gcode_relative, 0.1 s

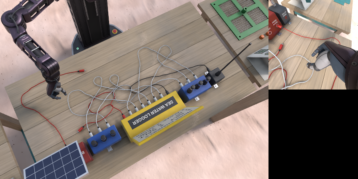R 526 -424 116, 37 37 -85, -4 -91 -41, 15, tips 13 20 104, 13 59 105, 6 36 62, -8 33 55, -18 33 50. Base. Camera 962 -321 1231, -24 20 -95, 50 87 6

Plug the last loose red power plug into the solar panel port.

G91 G1 X-11.6 Y8.3 Z-2.9 A-2.1 B0.1 C6.0 S14.9
